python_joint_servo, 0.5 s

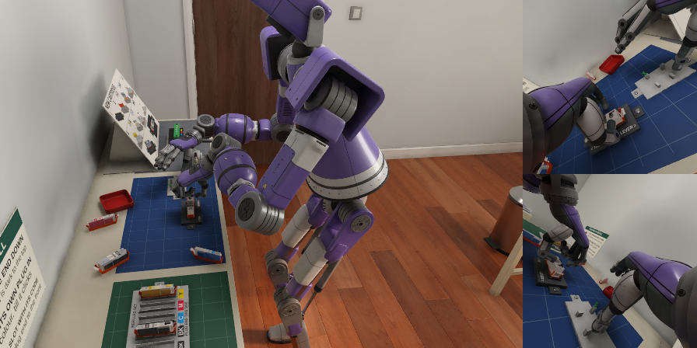R joints 11 19 9 102 91 -58 -75, 435 -165 73, 41 50 -77, 49 59 64, 96, tips 15 -12 123, 21 106 124, 4 106 125, -13 107 122. L joints 51 17 -76 113 -4 -95 77, 382 -38 40, 5 0 -100, -100 -2 -5, 14, tips 18 -26 106, 17 -67 108, 6 -43 74, -10 -40 66. Torso joints 479. Base. Camera 360 1001 773, -16 -84 -52, -98 17 4
right.servo_j([0.185, 0.336, 0.163, 1.786, 1.590, -1.005, -1.301])
right.gripper.move(0.096)
right.move_thumb(0.015, -0.012, 0.123)
right.move_index(0.021, 0.106, 0.124)
right.move_middle(0.004, 0.106, 0.125)
right.move_ring(-0.013, 0.107, 0.122)
left.servo_j([0.894, 0.297, -1.325, 1.977, -0.073, -1.664, 1.345])
left.gripper.move(0.014)
left.move_thumb(0.018, -0.026, 0.106)
left.move_index(0.017, -0.067, 0.108)
left.move_middle(0.006, -0.043, 0.074)
left.move_ring(-0.010, -0.040, 0.066)
torso.move(0.479)
base.move(0.000, 0.000, 0.000)

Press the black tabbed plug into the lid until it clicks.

left.servo_j([0.910, 0.292, -1.304, 1.940, -0.053, -1.634, 1.329])
left.move_index(0.018, -0.066, 0.108)
left.move_ring(-0.010, -0.040, 0.065)
